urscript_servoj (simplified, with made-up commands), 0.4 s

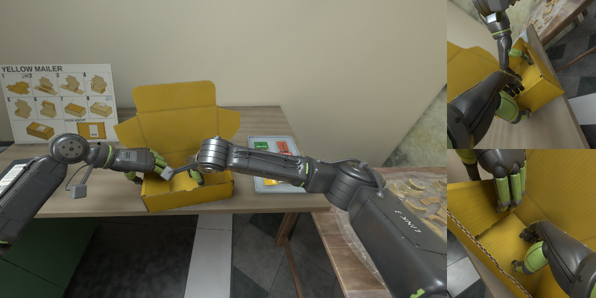R joints 72 15 -80 97 43 -75 57, 498 60 877, 0 1 -100, 91 42 1, 57, tips 13 12 124, 21 84 125, 3 84 125, -12 84 122, -27 87 109. L joints 40 47 -29 103 87 -74 -50, 488 189 909, 24 -12 -96, -17 97 -16, 45, tips 15 -17 124, 21 -77 125, 4 -77 125, -12 -75 122, -28 -78 109. Torso joints 377. Base. Head -3 41. Camera 104 -4 1354, 75 -4 -66, -5 -100 0
right: servoj([1.2494, 0.2649, -1.3900, 1.6943, 0.7454, -1.3086, 0.9885])
right: rq_move(104)
right: set_thumb([0.013, 0.012, 0.124])
right: set_index([0.021, 0.084, 0.125])
right: set_middle([0.003, 0.084, 0.125])
right: set_ring([-0.012, 0.084, 0.122])
right: set_little([-0.027, 0.087, 0.109])
left: servoj([0.6992, 0.8179, -0.5026, 1.7912, 1.5218, -1.2835, -0.8697])
left: rq_move(136)
left: set_thumb([0.015, -0.017, 0.124])
left: set_index([0.021, -0.077, 0.125])
left: set_middle([0.004, -0.077, 0.125])
left: set_ring([-0.012, -0.075, 0.122])
left: set_little([-0.028, -0.078, 0.109])
set_torso([0.377])
set_base([0.000, 0.000, 0.0000])
set_head([-0.0548, 0.7151])

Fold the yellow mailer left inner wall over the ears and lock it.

right: servoj([1.2498, 0.2632, -1.3880, 1.6937, 0.7458, -1.3114, 0.9875])
right: rq_move(100)
right: set_thumb([0.015, 0.011, 0.125])
right: set_index([0.021, 0.083, 0.125])
right: set_middle([0.004, 0.085, 0.125])
right: set_ring([-0.012, 0.085, 0.122])
left: servoj([0.6975, 0.8182, -0.5019, 1.7917, 1.5202, -1.2831, -0.8695])
left: rq_move(137)
left: set_index([0.021, -0.076, 0.126])
left: set_ring([-0.012, -0.076, 0.122])
left: set_little([-0.028, -0.079, 0.109])
set_base([0.000, 0.000, 0.0005])
set_head([-0.0529, 0.7124])
